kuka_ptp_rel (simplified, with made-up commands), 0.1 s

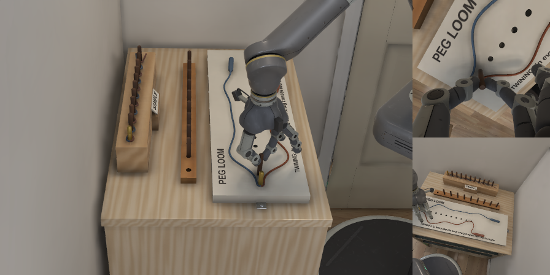R joints -55 25 7 105 -22 62 151, 311 443 889, -1 -6 -100, -23 -97 6, 5, tips 0 -14 175, 30 95 176, 0 14 177, -30 96 176. Torso joints 668. Base. Camera -327 1425 1862, 50 -60 -62, -76 -65 2

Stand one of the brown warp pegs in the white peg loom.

PTP_REL {A1 -0.06, A2 0.48, A3 -0.05, A4 0.05, A5 0.11, A6 -0.62, A7 0.27}
GRIP(0.0)
SET_index({index_x 0.0, index_y -1.5, index_z 0.3})
SET_ring({ring_x 0.0, ring_y -1.4, ring_z 0.5})
